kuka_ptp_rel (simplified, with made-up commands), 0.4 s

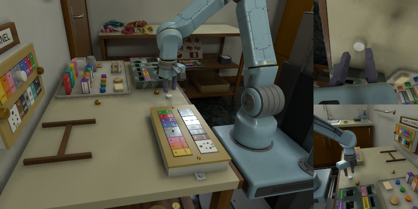R joints -95 -24 -100 126 -47 64 56, 391 -120 46, -1 0 -100, 87 50 -1, 32. Torso joints 321. Camera 576 600 388, -17 -86 -48, -98 19 2

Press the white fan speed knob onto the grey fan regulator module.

PTP_REL {A1 -0.71, A2 -0.39, A3 -0.76, A4 0.04, A5 -0.27, A6 -0.17, A7 0.34}
